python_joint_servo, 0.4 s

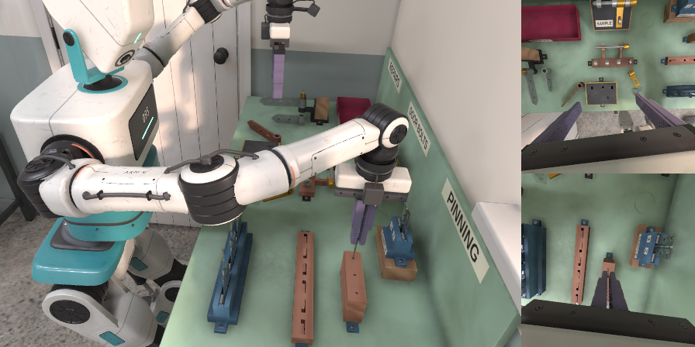R joints 104 21 -97 50 -78 97 -54, 608 -207 985, 0 0 -100, 99 -12 0, 5. L joints 130 40 -100 86 119 -108 47, 449 231 1134, 0 0 -100, 0 -100 0, 128. Torso joints 311. Base. Camera 401 -770 1545, 1 81 -58, 100 0 2
right.servo_j([1.815, 0.368, -1.696, 0.874, -1.369, 1.687, -0.949])
right.gripper.move(0.005)
left.servo_j([2.263, 0.704, -1.750, 1.493, 2.081, -1.882, 0.823])
left.gripper.move(0.128)
torso.move(0.311)
base.move(0.000, 0.000, 0.000)

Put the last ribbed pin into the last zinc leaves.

right.servo_j([1.883, 0.322, -1.676, 0.776, -1.354, 1.776, -0.991])
right.gripper.move(0.000)
